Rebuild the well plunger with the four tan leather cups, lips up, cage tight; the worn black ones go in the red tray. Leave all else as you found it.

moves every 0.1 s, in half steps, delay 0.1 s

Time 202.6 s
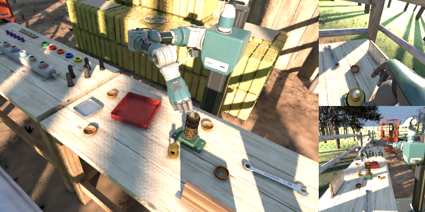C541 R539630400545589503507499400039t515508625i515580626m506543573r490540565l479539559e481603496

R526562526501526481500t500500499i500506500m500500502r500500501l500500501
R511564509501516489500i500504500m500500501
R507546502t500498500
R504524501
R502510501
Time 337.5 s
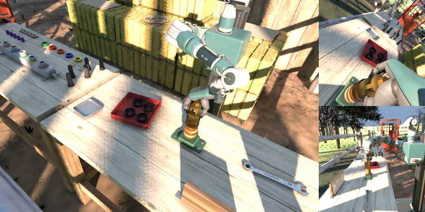C541 R543639403499600500417499555040t516520624i521574625m504575626r488569622l472571610e527580462

hold
hold
R505500503500496500500t500513498i500492499m501495499
R503502503500492500500t500504500i500497500m500498500
R503502503500474500500t500499500i500501500m500501500r500501500l500501500e485504504
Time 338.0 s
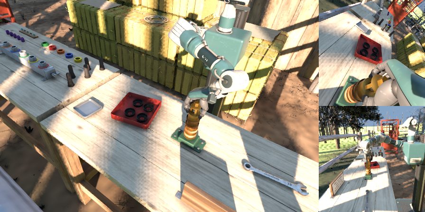C541 R543639403499600500424499565040t517520624i521574625m504575626r488569622l472571610e530579462

R502502501499452498500t499499500m500501500r500502500l500502500e465510509
R502502501499420498500t499499500i500502500m500502500r500503500l500503500e441518518
R502498499498396499500t499498500i500502500m500503500r500503500l500503500
R502498501498382501500m500503500r500503500l500503500e432476548
R504496501498380501500t499498500r500503500l500503500
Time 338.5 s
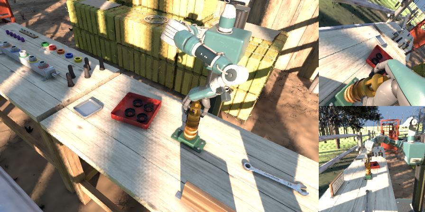C541 R544639404500600500402500520046t517517624i522578625m504578626r488572622l472573610e520581465

R505498503500382500500r500507500l500507500
R502498501500382500500t499499500
R501498502498382501500
R501498504498382501500m500499499
R503498503500384500500
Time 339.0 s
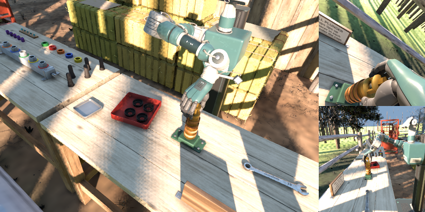C541 R544639404500600500432500427049t516515624i522578625m504580626r488579622l472581610e501579480

R502500501500386500500e433548560
R502500501499392498500
R501500502499400498500
R500500500500404500500
R502500499500406500500
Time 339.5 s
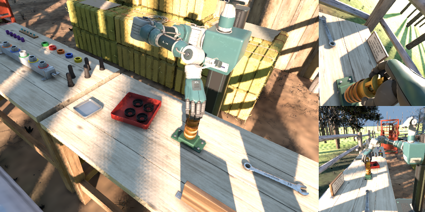C541 R544638405499600500520500402049t516515624i522578625m504579625r488579622l472581610e485590493

R502500499500404500500e501588473
R501502502502398499500e515596457
R499502502502390499500t499502500i499498500m500499500r500498500
R501498502500384500500t499505500i499495500m500496500r500495500l500494500
R504498501498382501500i500495500m500496500r500495500l500491500
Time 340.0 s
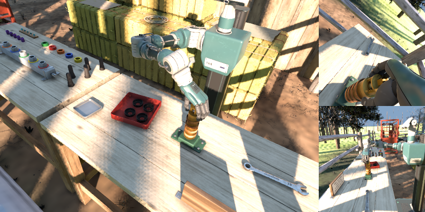C541 R544638405500600501587500451048t515515624i521578625m504578625r488579622l472581610e487608486

R504500501500398500500t500505500i501500500m500501500r500495500l500497500
R502500501500424500500t500503500i500499500m500501500r500496500l500498500
R502500501501472502500t500510498i500496499m500499500e522494482
R502500501499522502500t501516497i499491499m500496500
R502500501499570502500t501518496i500491498m500496499e451498547
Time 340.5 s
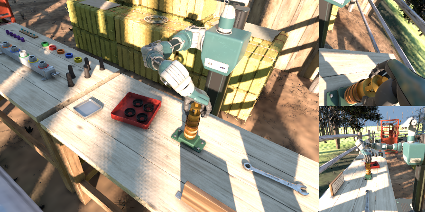C541 R544638405501600500598499520043t516518625i521575625m504577625r488572622l472574610e499610472

R504500501501600502500t501518496i499490498m500495499r500499500l500498500
R504500499501614502500m501494499r500498500
R504500499498616501500t502517497e449474570
R504500499498612501500
R504500499500606500500
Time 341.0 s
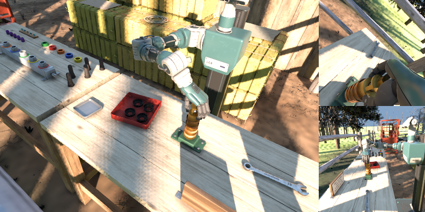C541 R544638405500600500584501445041t515520624i521575625m504576625r488570622l472572610e486608487

R503500497500602500500
R501500498500600500500
R501500498500602500500e516466483
R501500498500608500500
R501502498500614500500
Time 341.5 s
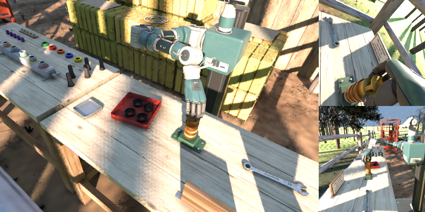C541 R544639404500600500511500401041t516520624i521575625m504576625r488569622l472572610e485597491

R501502498500620500500e561460436
R499502498500620500500
R500502500500620500500e580472428
R502502499502620499500e591450438
R502502499502620499500e604432447
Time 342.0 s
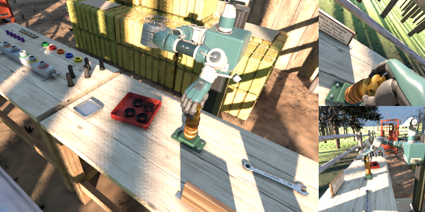C541 R544639404500600500423500437041t516520624i521575625m504575625r488569622l472572610e500589476

R501502502500620500500
R501502502500620500500
R501504502502618499500e575510457
R501502504502598499500e573488470
R503500503500574500500e558480484
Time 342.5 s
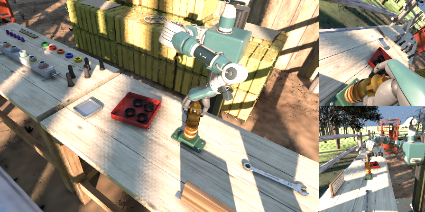C541 R543639403500600500406500534041t516520624i521575625m504576625r488569622l472572610e521583464

R503502503499542498500
hold
hold
Rt501514497i499492499m500495499
R503502503500494500500t500505500i500497500m500498500
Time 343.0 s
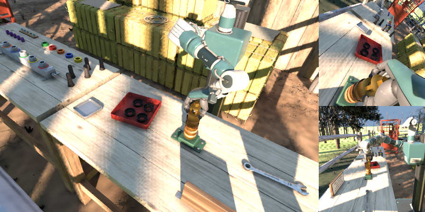C541 R543639403499600500423500564041t516520624i521575625m504576625r488569622l472572610e529580462

R504504505500474500500t500499500i500501500m500501500
R504506505499448498500i500501500r500502500l500502500e465506509
R504504505499414498500t499499500i500502500m500502500r500503500l500503500e435520520
R501500502499390498500t499498500i500502500m500503500r500503500l500503500
R500496500498376501500t499497500i500502500r500503500l500503500e429476550
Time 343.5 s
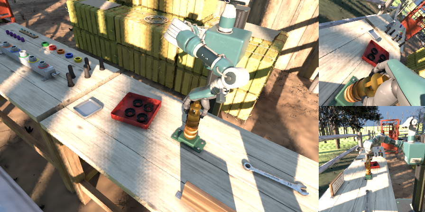C541 R544640404500600500407500537045t516517625i522578625m504577626r488571622l472574610e523581464

R502496501498374501500t500498500m500501500
R503498503498374501500t500498500i500499500r500502500l500502500
R501500502500374500500i500499500r500506500l500505500
R500498500500372500500
R502498499500374500500t499500500i499500500
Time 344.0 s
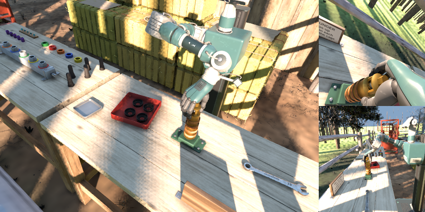C541 R544640404500600500424500435049t516514625i522578625m504579626r488576622l472578610e502579478

R502498499500380500500e427546568
R502500499500388500500
R502500499499396498500
R502500499499402498500
R499500498499406498500
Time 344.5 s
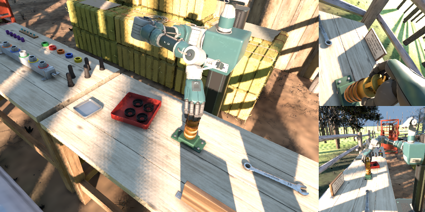C541 R544639404499600501514501401050t515514625i521578625m504579626r488580622l472581610e486590492

R501500498499404498500e495584481
R502500499500400500500e513612455
R502502501500392500500t500506500i500495500m500495500r500495500l500497499e531602440
R502502501500384500500t500511500i500489500m500489500r500489500l500491499
R502500501500386500500t500504500i500499500m500499500r500494500l500495500
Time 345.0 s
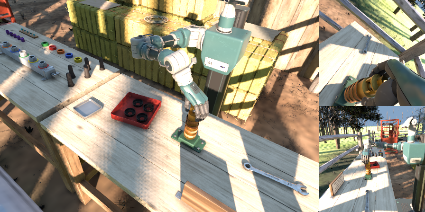C541 R544639404500600500583500445047t515516625i521578625m504578626r488578622l472580609e486611486

R504498501500406500500t501518495i500491498m500498498
R502498501500450500500t503535488i500483495m501494497
R502498501501508502500t504544482i500477493m501490496
R504498501499562502500t504542483e460494542
R505498503499600502500t505543482i499473493m500486497r500497500l501496500
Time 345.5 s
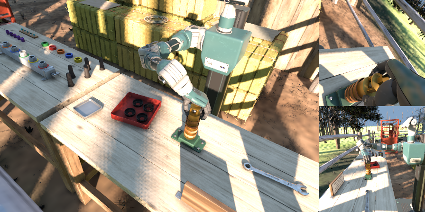C541 R544639404501600501600499499039t515521624i522576625m504575625r488572622l472575609e496613475

R504498501499616502500m500486497
R504498501500616500500
R504498499498610501500
R504498499498604501500
R504498499500602500500e499466504
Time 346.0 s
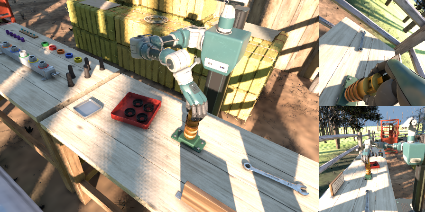C541 R544639404500600501562500421038t513522624i523576625m504575625r488569622l473571609e484608490

R504500499500604500500t508543482i497473492
R502500499500610500500
R502500499501608502500
R501498498501596502500
R501498498501582502500e545474451
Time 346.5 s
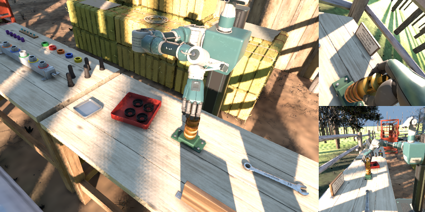C541 R544640404501600500477500403038t514522624i522576625m504574625r488569622l473571609e488600486

R499500498500572500500
R499500498502568499500t509543481
R502500499502570501500e551464459
R502500499502572501500e559436465
R502500499502576501500e566424470
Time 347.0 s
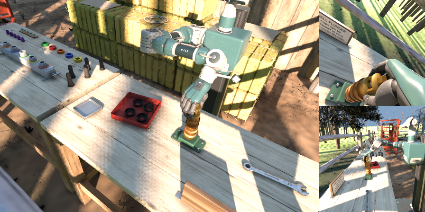C541 R544640404501600500424500435038t514521624i522575625m504574625r488569622l473571609e498594475

R502500499502576499500e571430472
R502500499502578499500e576438473
R500498500502578499500
R500500500502578499500e548518462
R501500502502576499500
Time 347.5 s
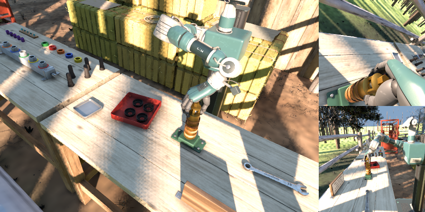C541 R544640404500600499400500493038t512522624i523575625m504575625r488569622l473571609e515579469

R501500504502578499500t515543481m500485495e544518469
R501500504502576499500e552492479
R501498502499570498500t520542481i496472491e554480483
R502498499499558498500t522542481m501488496e544486488
R499498496499534498500
